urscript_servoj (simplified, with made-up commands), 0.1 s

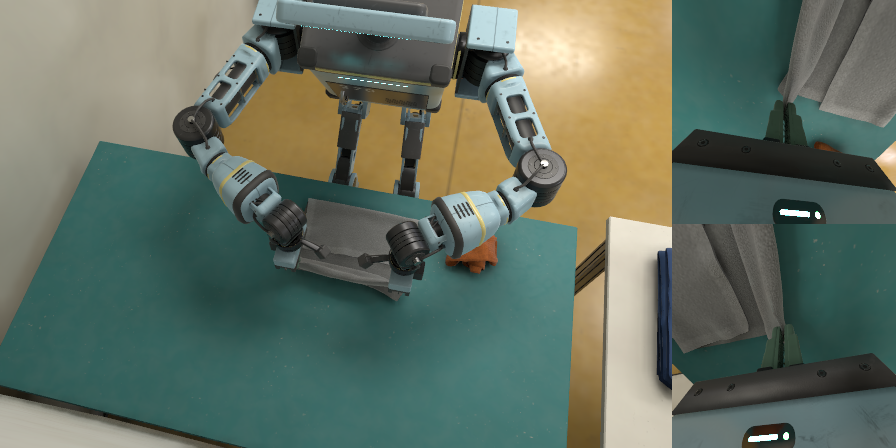R joints 117 25 -87 85 86 -90 -30, 575 -115 897, 5 0 -100, 100 -1 5, 4. L joints 122 28 -93 85 89 -86 -34, 586 141 906, 7 0 -100, -100 1 -7, 4. Torso joints 376. Base. Camera 997 128 2106, -40 -13 -91, -21 98 -4
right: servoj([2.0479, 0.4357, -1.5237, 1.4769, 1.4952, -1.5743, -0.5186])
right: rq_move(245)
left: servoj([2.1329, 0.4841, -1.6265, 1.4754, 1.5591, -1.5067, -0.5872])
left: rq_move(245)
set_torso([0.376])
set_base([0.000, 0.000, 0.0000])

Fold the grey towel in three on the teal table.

right: servoj([2.0893, 0.4981, -1.5074, 1.6519, 1.4665, -1.5839, -0.4082])
right: rq_move(250)
left: servoj([2.1967, 0.5515, -1.6166, 1.6493, 1.5443, -1.5156, -0.4803])
left: rq_move(248)
set_base([0.000, 0.000, 0.0001])
